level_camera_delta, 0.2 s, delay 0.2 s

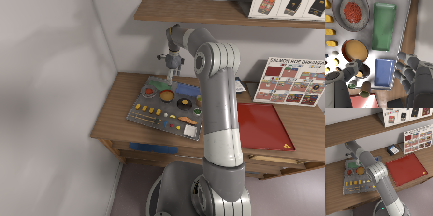R 67 623 694, 0 100 -1, 30 1 95, 96, tips 0 -61 176, 30 59 178, 0 59 178, -30 59 178. Base. Camera 767, 0 82 57, 100 0 0

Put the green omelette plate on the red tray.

R441551528501503500501i500500500m500500500r500501500 B500500500
